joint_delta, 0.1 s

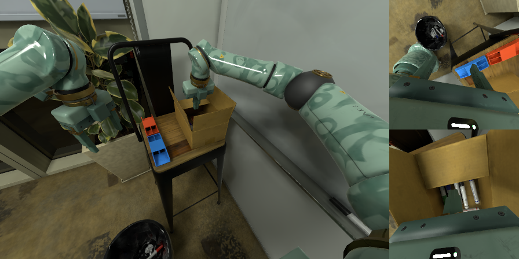R joints 109 33 -84 78 -133 105 10, 679 -204 893, 25 1 -97, 3 -100 0, 0. L joints 106 26 -71 91 143 -140 -10, 561 119 931, 0 0 -100, 78 -62 0, 82. Torso joints 168. Base. Head -21 43. Camera 226 -29 1204, 68 -26 -68, -35 -94 0

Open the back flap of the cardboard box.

R500500500499500499499500 B500500500
